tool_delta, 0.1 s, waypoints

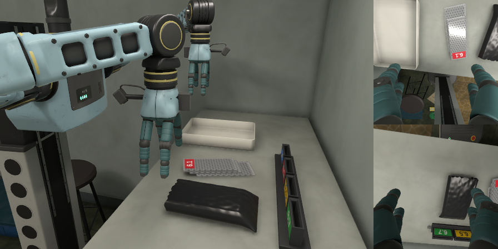R -47 226 462, 0 100 0, 16 0 99, 112, tips 19 -66 131, 19 66 131, -19 66 131, -19 -66 131. L 40 167 820, 0 100 0, -16 0 -99, 112, tips 19 66 131, 19 -66 131, -19 -66 131, -19 66 131. Base. Camera 412, 0 34 94, 100 0 0

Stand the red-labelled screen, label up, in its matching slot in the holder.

R500501500 L500500500500500500500 B500507496
